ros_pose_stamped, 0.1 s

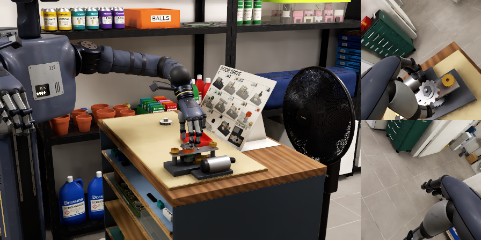R 454 -354 306, 0 0 -100, 100 0 0, 96, tips 15 -12 123, 21 106 124, 4 106 125, -13 107 122, -28 104 102. L 539 224 119, 0 0 -100, -86 50 0, 61, tips 15 -8 124, 24 -85 125, 6 -85 125, -10 -40 66, -21 -39 59. Base. Camera 1283 -883 590, -55 78 -29, 82 58 0
right_pose: {position: {x: 0.4541, y: -0.3536, z: 0.3059}, orientation: {x: -0.707, y: -0.707, z: 0.000, w: 0.000}}
right_gripper: {position: 0.0960}
right_thumb: {thumb_x: 0.0149, thumb_y: -0.0120, thumb_z: 0.1231}
right_index: {index_x: 0.0211, index_y: 0.1056, index_z: 0.1242}
right_middle: {middle_x: 0.0039, middle_y: 0.1063, middle_z: 0.1253}
right_ring: {ring_x: -0.0125, ring_y: 0.1067, ring_z: 0.1216}
right_little: {little_x: -0.0282, little_y: 0.1043, little_z: 0.1022}
left_pose: {position: {x: 0.5385, y: 0.2243, z: 0.1194}, orientation: {x: -0.499, y: 0.867, z: 0.000, w: 0.000}}
left_gripper: {position: 0.0614}
left_thumb: {thumb_x: 0.0147, thumb_y: -0.0084, thumb_z: 0.1243}
left_index: {index_x: 0.0239, index_y: -0.0846, index_z: 0.1249}
left_middle: {middle_x: 0.0059, middle_y: -0.0849, middle_z: 0.1249}
left_ring: {ring_x: -0.0098, ring_y: -0.0401, ring_z: 0.0660}
left_little: {little_x: -0.0213, little_y: -0.0389, little_z: 0.0594}
base: {forward: 0.0000, left: 0.0000, turn_left: 0.000}

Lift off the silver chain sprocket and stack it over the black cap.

right_pose: {position: {x: 0.4542, y: -0.3533, z: 0.3059}, orientation: {x: -0.707, y: -0.707, z: 0.000, w: 0.000}}
left_pose: {position: {x: 0.5386, y: 0.2254, z: 0.1044}, orientation: {x: -0.499, y: 0.867, z: 0.000, w: 0.000}}
left_gripper: {position: 0.0617}
left_thumb: {thumb_x: 0.0148, thumb_y: -0.0081, thumb_z: 0.1243}
left_index: {index_x: 0.0238, index_y: -0.0848, index_z: 0.1249}
left_middle: {middle_x: 0.0059, middle_y: -0.0851, middle_z: 0.1249}
left_ring: {ring_x: -0.0098, ring_y: -0.0401, ring_z: 0.0657}
left_little: {little_x: -0.0208, little_y: -0.0390, little_z: 0.0588}
base: {forward: 0.0001, left: 0.0000, turn_left: 0.000}
